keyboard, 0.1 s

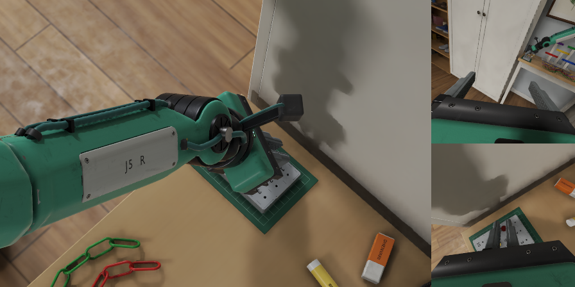R 103 841 359, 53 82 23, 39 1 -92, 12. L -473 732 889, 91 15 -38, -37 -13 -92, 110. Camera 886, 3 91 40, 100 -3 0

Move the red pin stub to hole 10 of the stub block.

R> a4 r1 w4 x3
